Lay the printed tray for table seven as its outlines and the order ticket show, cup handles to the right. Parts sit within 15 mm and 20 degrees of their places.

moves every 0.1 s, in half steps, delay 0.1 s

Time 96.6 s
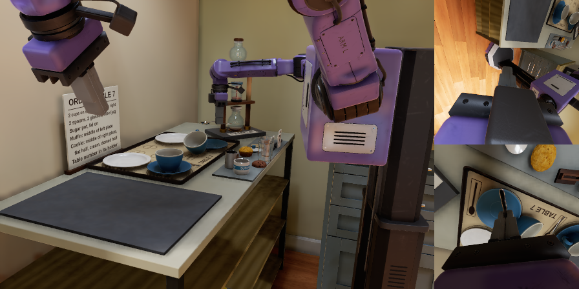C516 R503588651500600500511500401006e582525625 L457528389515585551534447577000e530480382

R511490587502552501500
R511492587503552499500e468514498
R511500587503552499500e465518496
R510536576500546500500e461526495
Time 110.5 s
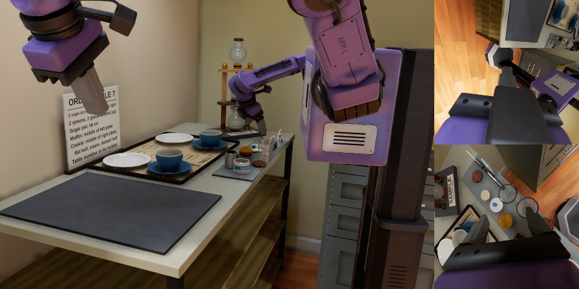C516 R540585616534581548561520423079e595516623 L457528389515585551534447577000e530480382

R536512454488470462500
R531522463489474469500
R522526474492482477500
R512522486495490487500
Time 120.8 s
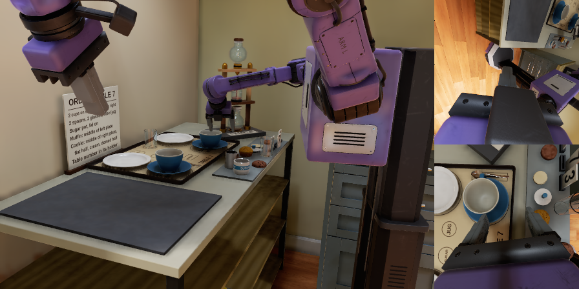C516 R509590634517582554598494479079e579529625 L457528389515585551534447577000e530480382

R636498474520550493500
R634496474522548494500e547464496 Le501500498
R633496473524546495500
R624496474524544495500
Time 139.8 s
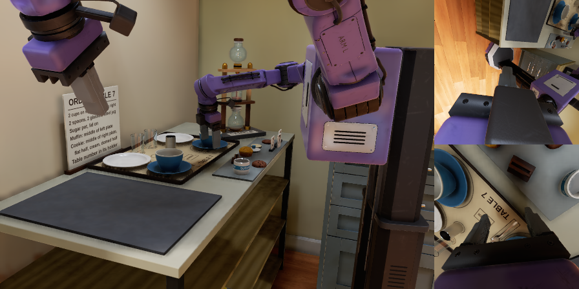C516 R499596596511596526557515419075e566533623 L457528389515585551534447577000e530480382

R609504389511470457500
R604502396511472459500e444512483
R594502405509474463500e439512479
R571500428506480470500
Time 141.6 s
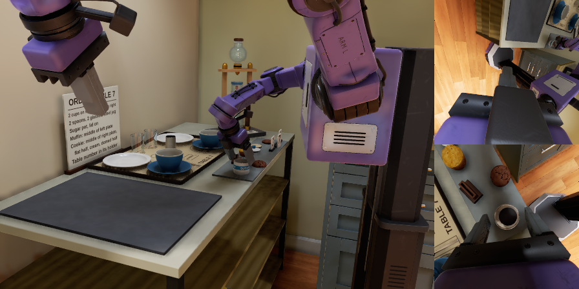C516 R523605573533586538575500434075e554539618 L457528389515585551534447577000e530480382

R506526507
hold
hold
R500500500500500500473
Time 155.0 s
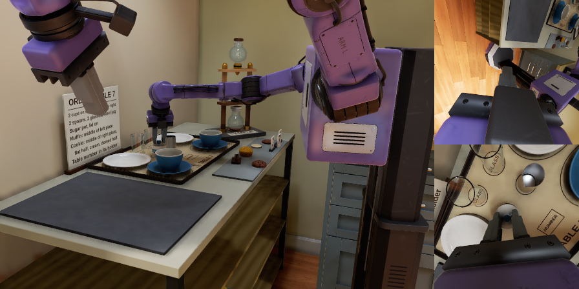C516 R443602621489594533595500532025e533545603 L457528389515585551534447577000e530480382

hold
R502480496e504502502
R507458494500502500500
R530436491504506500500
R560428492510512498500
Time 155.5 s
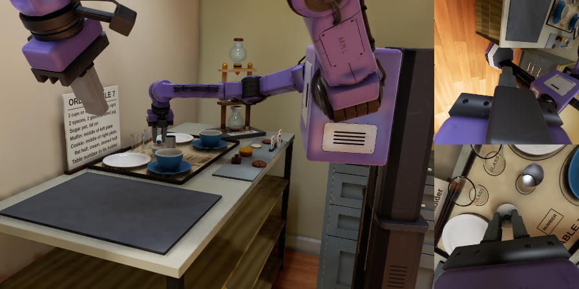C516 R443600620489594532595500532025e533545604 L457528389515585551534447577000e530480382

R599448496514518497500e571488558
R629476502519524497540e589490563
R649504506521528496540e602492562
R655514508523528497540e602484556
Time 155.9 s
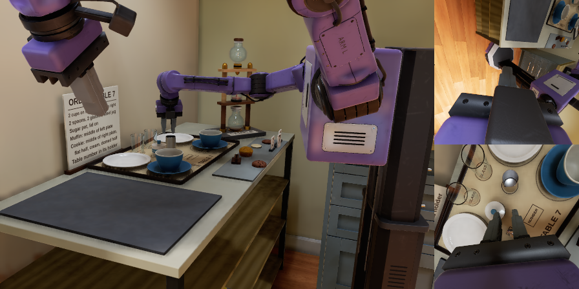C516 R459591620493591541597497523046e547543614 L457528389515584551534447577000e530480382

R657518507525528497513e601478549
R657518507525528497500e598472541
R659518508524528499500e596470534
R659518508526528500500
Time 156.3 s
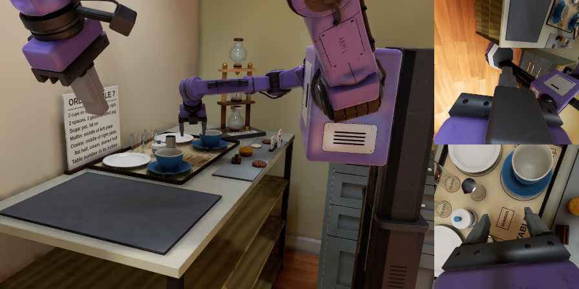C516 R483593621500584553600495507074e563539621 L457528389515584551534447577000e530480382

R659518508526526500500
R659516508526526500500
R657516507527526503500
R651514507527524503500
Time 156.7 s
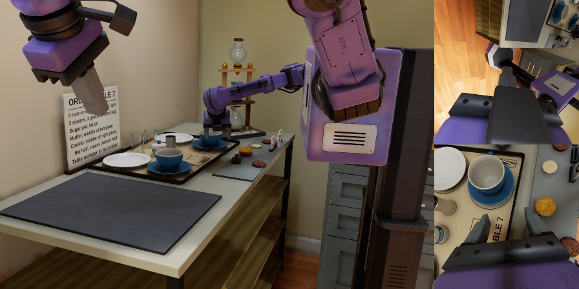C516 R508596622508576564600496493074e578532624 L457528389515585551534447577000e530480382

R628514506523520503500
R598510504516516502500
R559506503
R530504502504506500500
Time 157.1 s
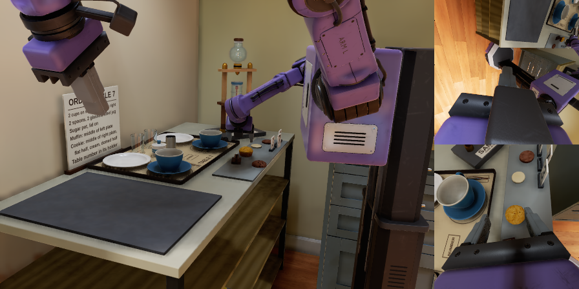C516 R526597622513569572599500483074e585528625 L457528389515585551534447577000e530480382

hold
hold
hold
hold
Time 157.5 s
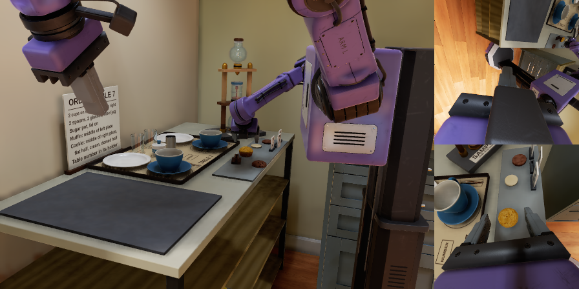C516 R530598623514567573598500480074e586527625 L457528389515585551534447577000e530480382

hold
R503520508
R504542517
R506564526
R507570531500500500497
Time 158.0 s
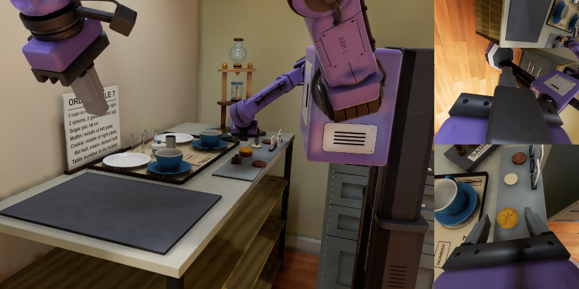C516 R530603625515567573598500480074e586528625 L457528389515585551534447577000e530480382

R506560526
R503544519
R502524510500498500497
hold
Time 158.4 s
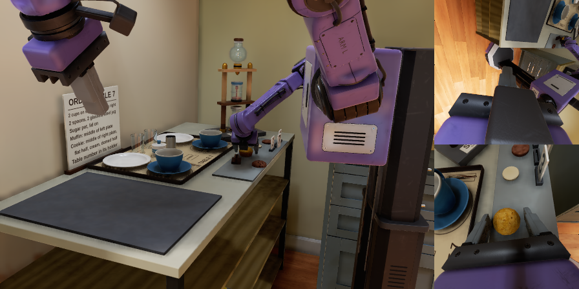C516 R531611628515567573598500480068e585530625 L457528389515585551534447577000e530480382

hold
R500500500500500500497
hold
R500500500500500500497
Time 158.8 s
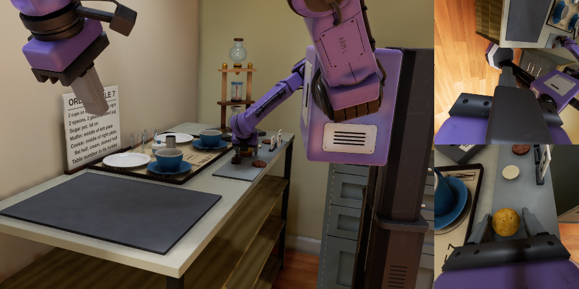C516 R531612628515567573598500481065e584530625 L457528389515585551534447577000e530480382

hold
R500500500499500502497
hold
R500500500500500500497
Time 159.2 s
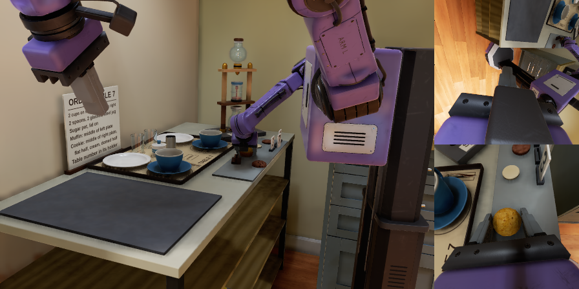C516 R531612628514567573598500481059e584530625 L457528389515585551534447577000e530480382

hold
hold
R500500500500500500497
hold
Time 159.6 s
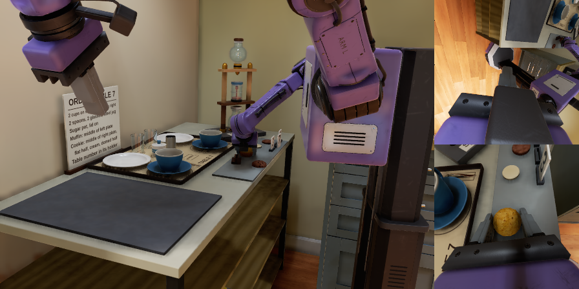C516 R531612628514567573598500481055e584530625 L457528389515585551534447577000e530480382

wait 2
R500492500
R500482500
R498454499500500500497
R492428499500496500496
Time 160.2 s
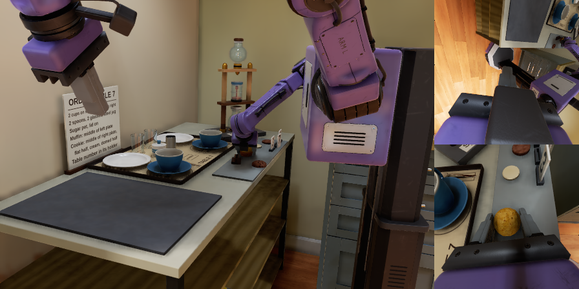C516 R531610628514567573598500481054e585529625 L457528389515585551534447577000e530480382

R461420490500488500509
R422428480500478500497
R383452469500468500500
R359476463500464500497e424552496
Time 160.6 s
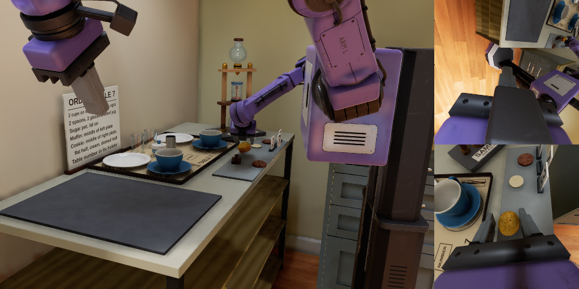C516 R524599627509567573599500488049e584528625 L457528389515585551535447577000e530480382

R363492465502464501500e423560492
R407500474502476501497e445544492
R452500486
R487500495500496500497
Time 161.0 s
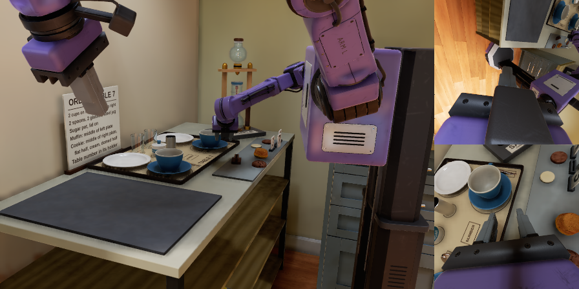C516 R506597622497567574600500504043e575535624 L457528389515585551534447577000e530480382

R498500499
R500502500500500500497
hold
R500500500500500500497
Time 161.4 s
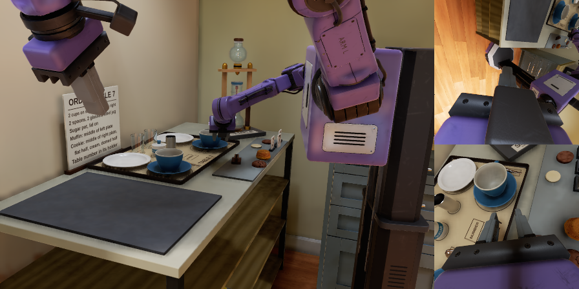C516 R504597621496567574600500506037e574536624 L457528389515585551535447577000e530480382

hold
R502500501500500500497
R500500500
R500500500500500500497
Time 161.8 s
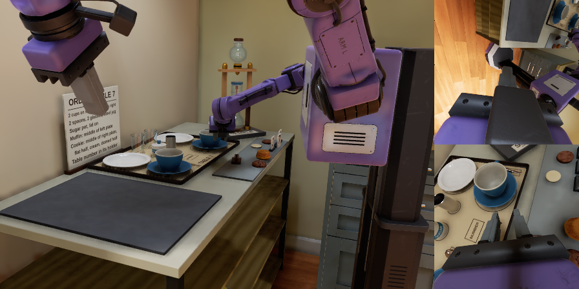C516 R504597621496567574600500506031e574536624 L457528389515585551534447577000e530480382

hold
R500500500500500500497
hold
R500500500500500500497
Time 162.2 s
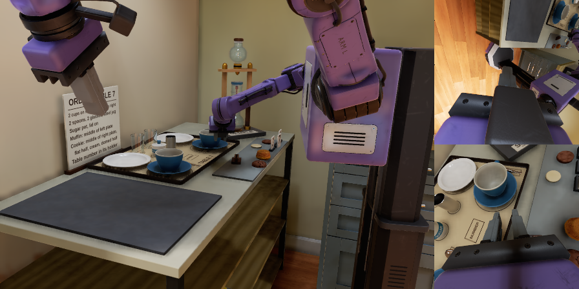C516 R504597621496567574600500506025e574536624 L457528389515585551534447577000e530480382

hold
R500500500500500500497
hold
R500500500500500500497
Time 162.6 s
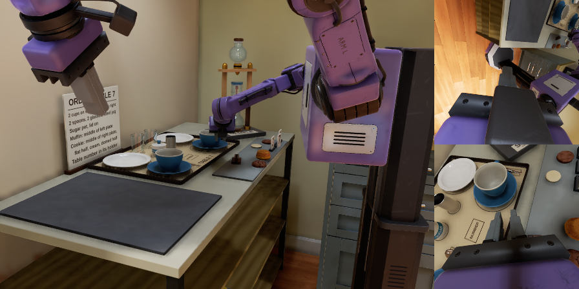C516 R504597621496567574600500506019e574536624 L457528389515585551534447577000e530480382

hold
R500500500500500500497
hold
R500500500500500500497
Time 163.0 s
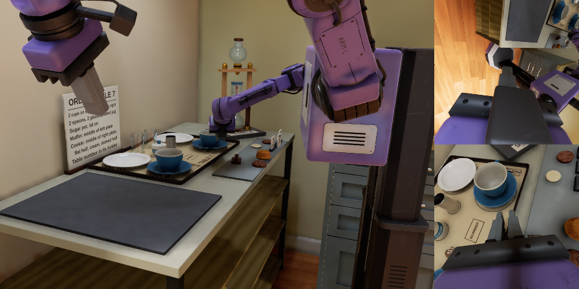C516 R504597621496567574600500506013e574536624 L457528389515585551534447577000e530480382

hold
R500500500500500500497
hold
R502500501500500500497
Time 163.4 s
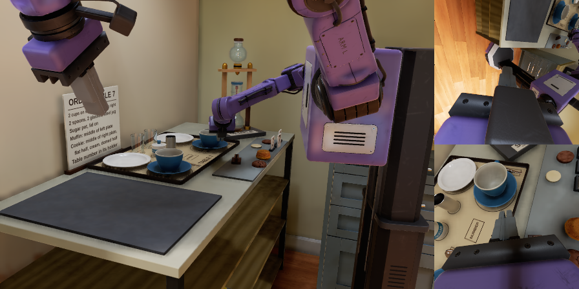C516 R504597621496567574600500506003e574536624 L457528389515585551534447577000e530480382

R507502499492500499500
R515504500483500499500
R529506499470500498500
R539508499460500498500
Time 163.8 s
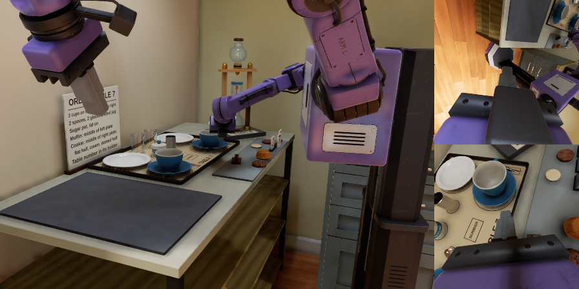C516 R505597621496570571600500506000e577533624 L457528389515585551534447577000e530480382

R546508498451500497500
R547506496448500496540
R548506494446500495540
R548506494447500497540
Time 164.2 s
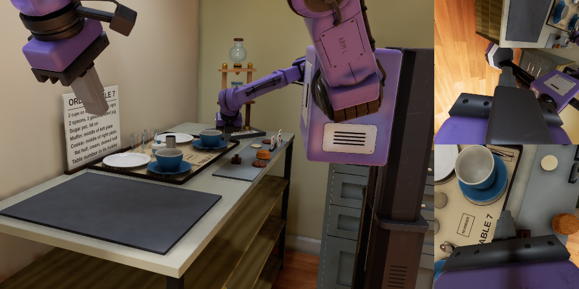C516 R512599621498586551600499506013e588524624 L457528389515585551534447577000e530480382

R548506494447500497540
R548504494447500497532
R548504494447500497500
R548502494447500497500
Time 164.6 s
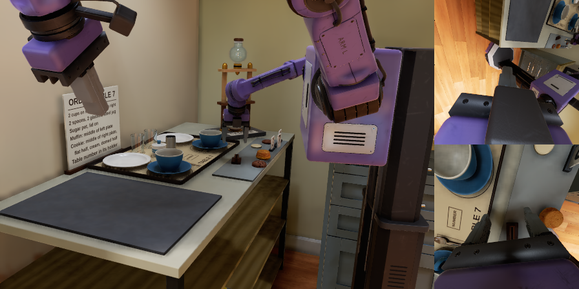C516 R519600620499596527600499506072e597518623 L457528389515585551534447577000e530480382

R548502494447500497500e542470483
R548500494447500497500
R548500494448500496500
R548498494448500496500
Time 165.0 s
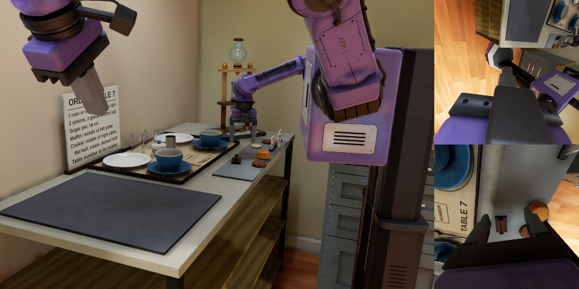C516 R527600619500600498600500506072e604513620 L457528389515585551534447577000e530480382

R548498494448500496500
R548496494447500497500
R548496494447500497500
R548496494447500497500
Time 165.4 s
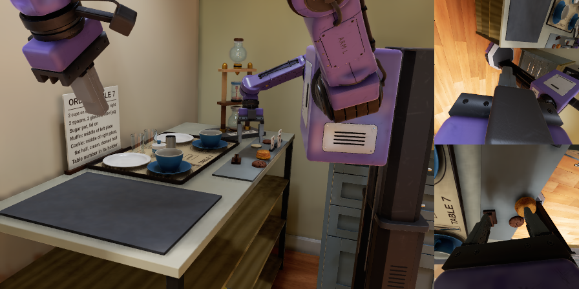C516 R535600618502594466600500506072e608512618 L457528389515585551534447577000e530480382

R548496494448500496500
R547494496448500496500
R540494497456500497500
R531494498464500498500
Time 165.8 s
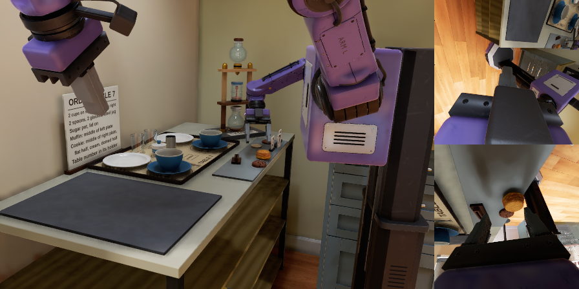C516 R543599617504580440600500506072e607514619 L457528389515585551534447577000e530480382

hold
R509498499
R503500499496500498500
hold
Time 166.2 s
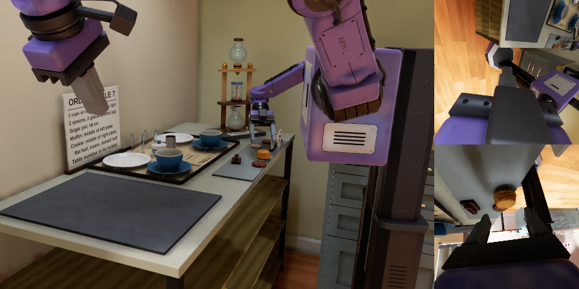C516 R546598617504572431600500506072e606515619 L457528389515585551534447577000e530480382

hold
hold
hold
R501520492
R502542484
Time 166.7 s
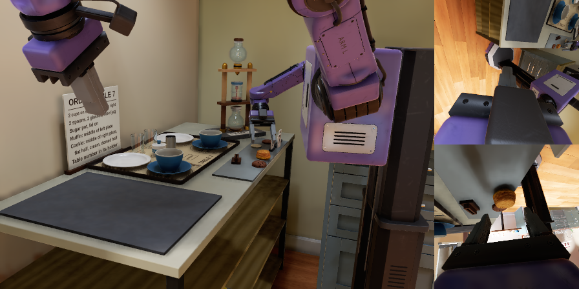C516 R546598617505572431600500506072e606515620 L457528389515585551534447577000e530480382

R504564476
R504570474500500500497
R503560477
R503544482502500501496
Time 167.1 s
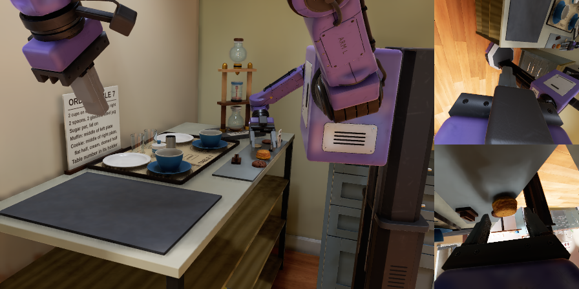C516 R547608613505572430600500507069e603518621 L457528389515585551534447577000e530480382

R502526490
R500512494502500501497
R501504498500500500500
R500500500500500500497
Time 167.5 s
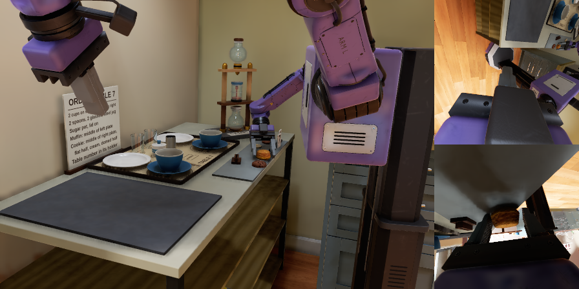C516 R547612611505572431600500507065e602519621 L457528389515585551534447577000e530480382

hold
R500500500500500500497
hold
R500500500500500500497
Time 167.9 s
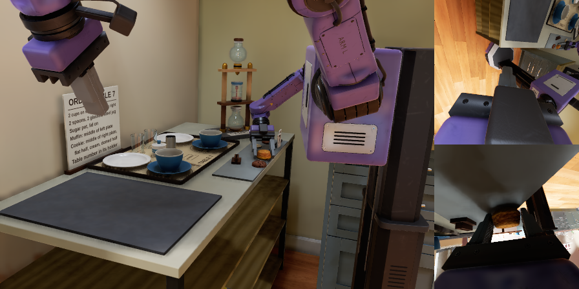C516 R547612611505572431600500507059e602519621 L457528389515585551534447577000e530480382

hold
hold
hold
R500488500500500500497
R500474500500500500496
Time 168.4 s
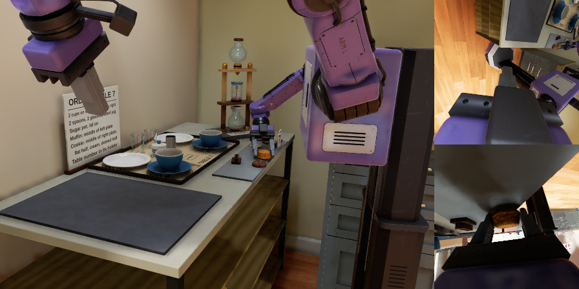C516 R547612611505572431600500507055e602519621 L457528389515585551534447577000e530480382

R500440500504498500500e527470487
R497412497510496502500e538460481
R482404480523490503500
R466416458533484503500
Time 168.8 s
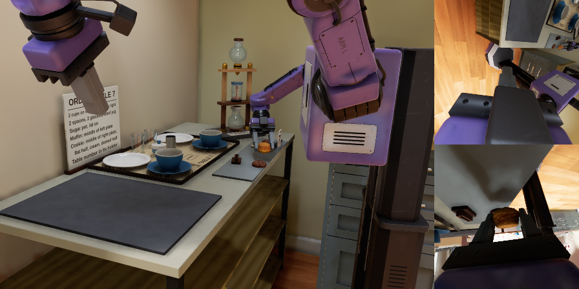C516 R546601611505575434600500508053e608513619 L457528389515585551535447577000e530480382

R447450435543480505497
R435480423547480507496
R427502415546478508500
R424510412545478512500
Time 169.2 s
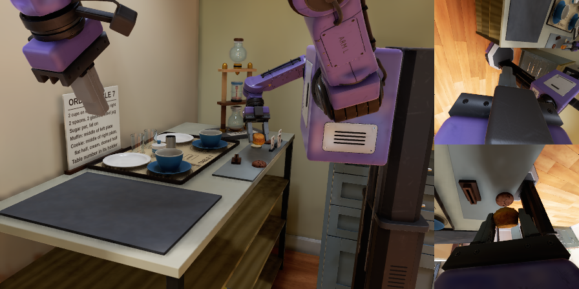C516 R539595601509588453598499518050e610511617 L457528389515585551534447577000e530480382

R422514411544478514500
R422514411546480515500
R420512410545480517500
R420510410545480517500
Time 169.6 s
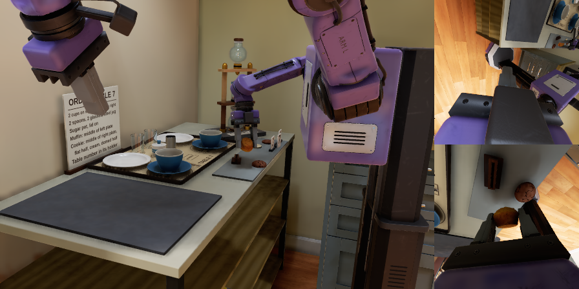C516 R526597587508597478595499530049e600516622 L457528389515585551535447577000e530480382

R420510410544480518500
R420510412544480520500
R418510410543480522500e351600483
R418508410542480524500
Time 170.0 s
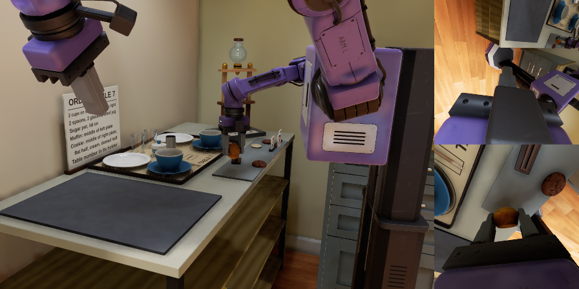C516 R513599573500600503591499541049e581528625 L457528389515585551534447578000e530480382

R417506409542480524500
R417504409541480526500
R415504408541478526500e352564414
R417506407540478528500e362552404
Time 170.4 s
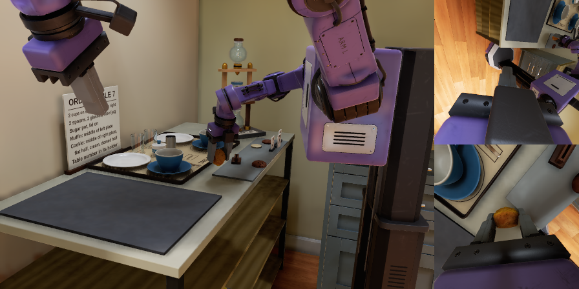C516 R500600559485596525586500551049e556543618 L457528389515585551534447578000e530480382

R417506407540478528500e374542396
R418504405540478530500
R416502404537478531500e388498384
R416502404537478531500e392474379
